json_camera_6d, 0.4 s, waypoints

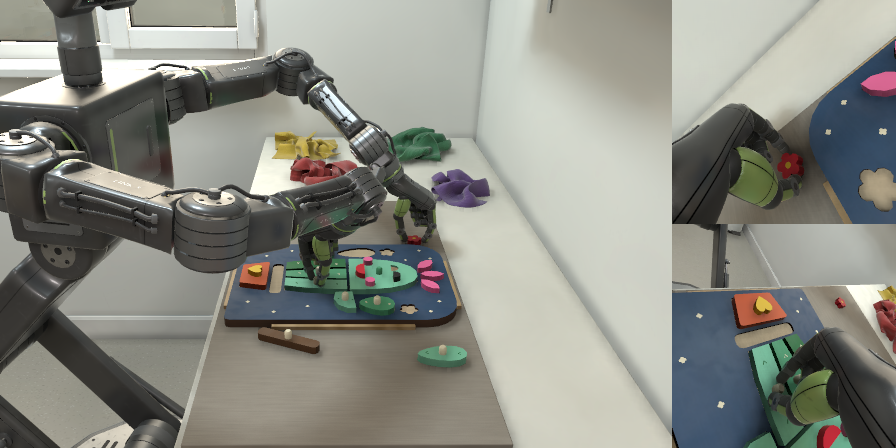R -36 96 1158, -1 91 41, -60 -34 73, 3, tips 15 34 125, 16 60 125, 7 44 66, -10 42 59, -22 41 53. L 169 27 1360, -1 90 43, -100 -4 6, 15, tips 15 -26 124, 15 -68 126, 6 -44 74, -10 -40 66, -22 -39 59. Base. Camera 1433, 1 -90 -43
{"right": {"position": [-0.036, 0.096, 1.158], "rotation": [-0.799, 0.242, -0.550, -0.601, -0.336, 0.725], "gripper": 0.003, "thumb": [0.015, 0.034, 0.125], "index": [0.016, 0.060, 0.125], "middle": [0.007, 0.044, 0.066], "ring": [-0.010, 0.042, 0.059], "little": [-0.022, 0.041, 0.053]}, "left": {"position": [0.169, 0.027, 1.360], "rotation": [-0.069, 0.426, -0.902, -0.998, -0.036, 0.059], "gripper": 0.015, "thumb": [0.015, -0.026, 0.124], "index": [0.015, -0.068, 0.126], "middle": [0.006, -0.044, 0.074], "ring": [-0.010, -0.040, 0.066], "little": [-0.022, -0.039, 0.059]}, "base": [0.000, 0.000, 0.000]}

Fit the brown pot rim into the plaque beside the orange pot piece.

{"right": {"position": [-0.044, 0.090, 1.126], "rotation": [-0.873, 0.189, -0.449, -0.487, -0.367, 0.793], "gripper": 0.012, "thumb": [0.015, 0.028, 0.125], "index": [0.015, 0.067, 0.125], "middle": [0.007, 0.042, 0.072], "ring": [-0.010, 0.042, 0.063], "little": [-0.022, 0.040, 0.057]}, "left": {"position": [0.169, 0.027, 1.360], "rotation": [-0.069, 0.426, -0.902, -0.998, -0.037, 0.058], "gripper": 0.000, "thumb": [0.016, -0.034, 0.122], "index": [0.016, -0.059, 0.124], "middle": [0.006, -0.044, 0.071], "ring": [-0.010, -0.040, 0.063], "little": [-0.021, -0.040, 0.056]}, "base": [0.000, 0.000, 0.000]}
